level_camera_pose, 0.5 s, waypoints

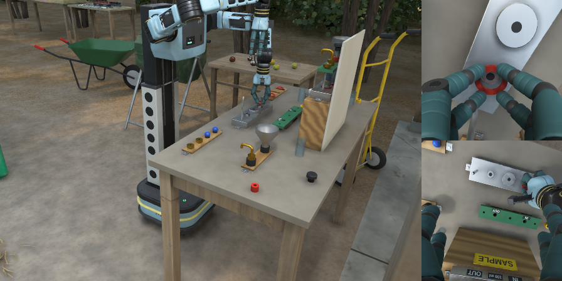R 212 302 1453, 0 100 0, 31 0 95, 112, tips 19 -66 131, 19 66 131, -19 66 131, -19 -66 131. L 260 571 1575, 0 100 0, -99 0 14, 11, tips 20 12 132, 19 -15 132, -19 -14 132, -19 13 132. Base. Camera 1481, 1 46 89, 100 -3 0
R553575613500600500531500595112t500500500i500500500m500500500r500500500 L565643644500600500401500514011t500500500i500500500m500500500r500500500 B500500500

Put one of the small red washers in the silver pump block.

L565643644500600500401500514000t499492497i500512496m500512496r500489496
